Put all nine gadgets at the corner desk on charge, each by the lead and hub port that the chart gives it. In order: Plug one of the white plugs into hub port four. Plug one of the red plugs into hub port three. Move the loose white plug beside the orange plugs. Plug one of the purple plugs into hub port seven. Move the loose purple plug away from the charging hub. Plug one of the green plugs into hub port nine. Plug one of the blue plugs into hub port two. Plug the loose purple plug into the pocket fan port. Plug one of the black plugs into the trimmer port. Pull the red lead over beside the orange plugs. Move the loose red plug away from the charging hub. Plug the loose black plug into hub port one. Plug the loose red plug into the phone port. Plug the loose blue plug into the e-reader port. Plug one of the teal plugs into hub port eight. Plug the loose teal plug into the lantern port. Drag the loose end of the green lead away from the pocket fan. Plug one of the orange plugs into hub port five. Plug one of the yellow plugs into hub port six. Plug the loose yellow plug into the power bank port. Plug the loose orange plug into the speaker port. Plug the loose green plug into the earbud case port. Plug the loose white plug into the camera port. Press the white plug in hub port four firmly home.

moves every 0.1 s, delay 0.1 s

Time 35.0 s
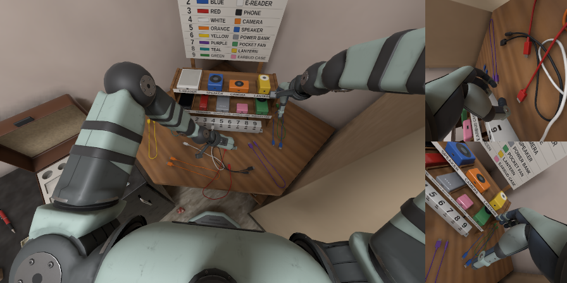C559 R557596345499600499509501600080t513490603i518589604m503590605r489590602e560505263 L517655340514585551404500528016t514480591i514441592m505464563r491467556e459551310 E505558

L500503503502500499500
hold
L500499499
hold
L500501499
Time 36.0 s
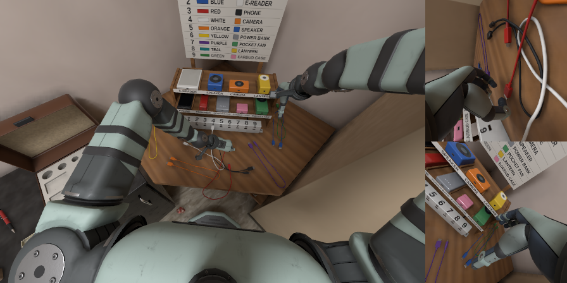C559 R557596345499600499509501600080t513490603i518589604m503590605r489590602e559505263 L517665342517582555404500529016t514480591i514441592m505464563r491467556e458562313 E505558

L499509499t500498500i500502500
L500505499t500495500i500505500
L500501499i500505500
Li500505500
Li501506500
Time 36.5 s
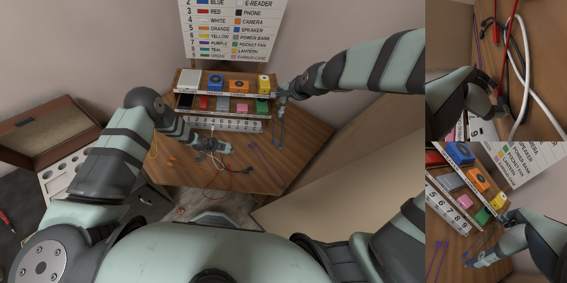C559 R557596345499600499509501600080t513490603i518589604m503590605r489590602e559505263 L517669342517582555404500529011t514477591i514444592m505464563r491467556e458566313 E505558

Lt500499500
Lt500498500i501506500
Lt500499500i500501500
Lt500499499i500502499m500500499r500500499
Lt501498498i501504498m500500497r500500497
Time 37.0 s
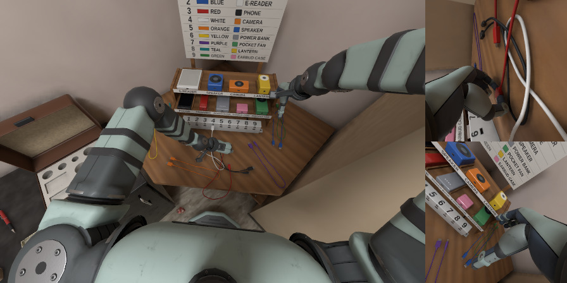C559 R557596345499600499509501600080t513490603i518589604m503590605r489590602e559505263 L517669342517582555404500529006t514475591i515449592m505464563r491467556e458566313 E505558

Li501504498
Lm500500497
Li500503499m500500497r500500498
Lr500499498
hold
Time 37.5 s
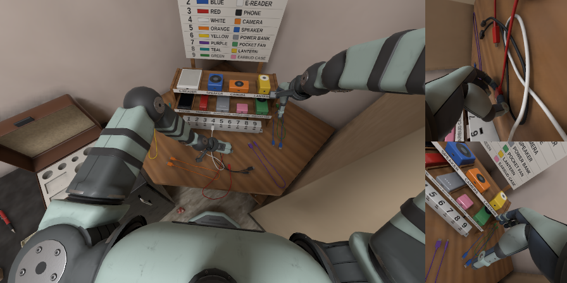C559 R557596345499600499509501600080t513490603i518589604m503590605r489590602e559505263 L517669342517582555404500529006t515475590i515450591m505464559r491467553e458566313 E505558

L499499499t500497499i501504499
L500494499t500495498i501506497m500499499r500499499
L500487500t500493498i501507497m500500498r500499498
L500477500i501507496m500500497
L497471500i501508496r500499498
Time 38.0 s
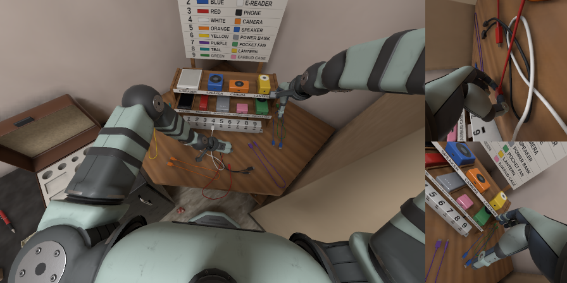C559 R557596345499600499509501600080t513490603i518589604m503590605r489590602e559505263 L517667342517582555404500529006t515475590i515450592m505463557r491465550e458564313 E505558

L486471503500496500500t500493497m500500498r500499498
L472476509500492500500m500499498
L458482518500489500500
L453488523500489500500
L460496525500490500500
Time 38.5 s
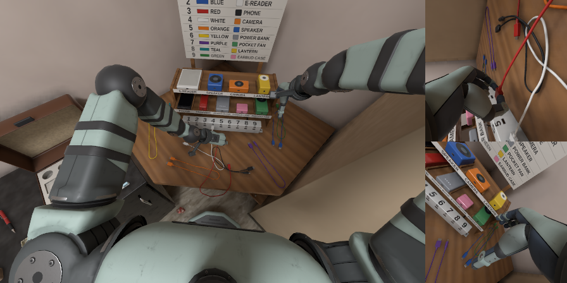C559 R557596345499600499509501600080t513490603i518589604m503590605r489590602e559505263 L506654347511582556402500520006t515474590i515450592m505463553r491464548e451551311 E505558

L472502523500493500500
L486503514500496500500e489508502
hold
L500499499
hold
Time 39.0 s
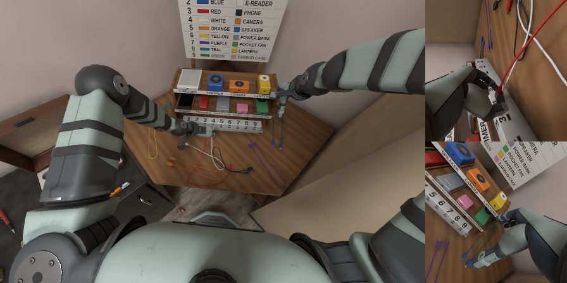C559 R558597345499600499509501600080t513490603i518589604m503590605r489590602e560505262 L493654356505582557400500509006t515474590i515450592m505462553r491464548e443552311 E505558

hold
hold
hold
hold
hold
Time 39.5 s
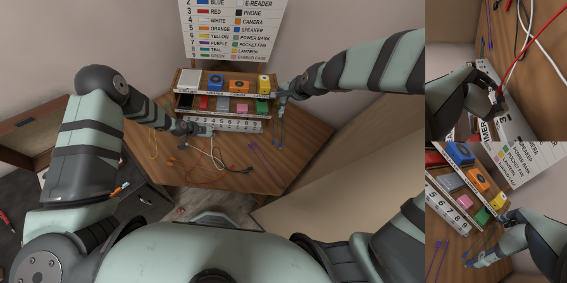C559 R557596345499600499509501600080t513490603i518589604m503590605r489590602e560505263 L493654356505582557400500509006t515474590i515450592m505462553r491464548e443551311 E505558

hold
hold
hold
L496506508500501499500
L492513517500502498500
L490517521500502498500
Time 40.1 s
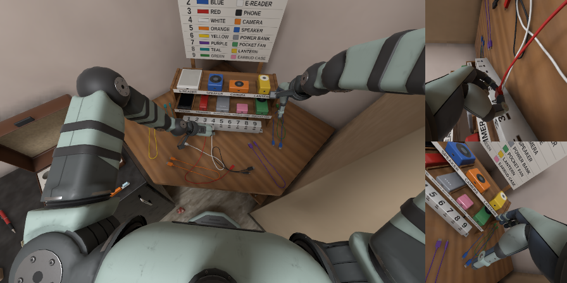C559 R557596345499600499509501600080t513490603i518589604m503590605r489590602e559505263 L492656359506582557400501510006t514474590i515450592m505462553r491464548e443553312 E505558

L490515520500502498500
L494509515
L498502509
L501499503
hold
